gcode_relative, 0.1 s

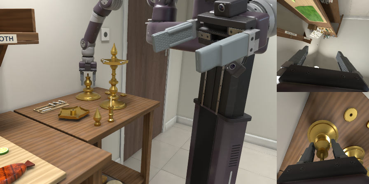R 332 -546 86, 1 0 -100, -99 14 -1, 55. L 293 428 376, 94 13 -31, -18 98 -13, 94. Base. Camera 447 713 403, -31 -91 -28, -95 30 5

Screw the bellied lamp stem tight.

T1 G91 G1 X0.0 Y0.6 Z-0.2 A-0.3 B0.0 C7.9 S40.0
